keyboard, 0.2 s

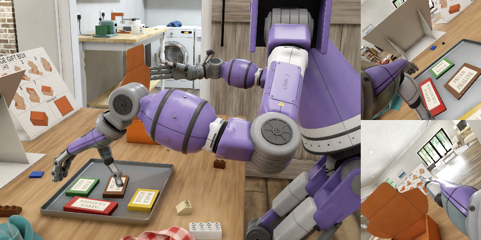R -49 296 1575, -54 20 -82, -84 -6 54, 29, tips 56 104 74, 27 143 96, 4 153 102, -18 145 97. L -198 393 844, -1 100 0, 96 1 -27, 96, tips 15 22 117, 21 -116 118, 4 -117 119, -13 -117 115. Base. Camera 1248, 0 29 96, 100 -1 0

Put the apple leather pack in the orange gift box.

R> s1 x1
